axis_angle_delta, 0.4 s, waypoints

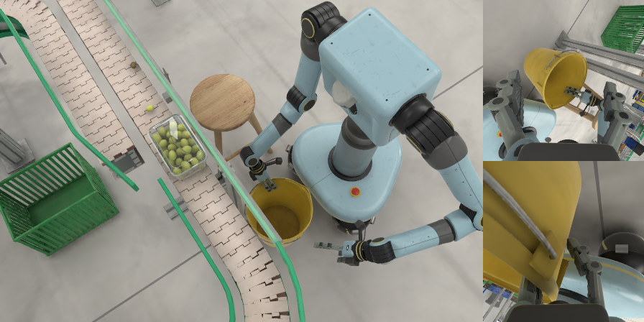R 364 -93 275, -19 43 -88, -30 -88 -36, 12. L 399 293 526, 44 -50 -75, 50 -55 67, 104. Camera 760 459 2064, -18 -37 -91, -83 55 -6

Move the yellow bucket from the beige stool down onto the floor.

right position: 0.1 0.0 -1.5; rotation: 0.57 -0.77 -0.28 0.8; gripper: 0.0
left position: 0.0 0.0 -1.6; rotation: 0.41 -0.91 0.01 0.8
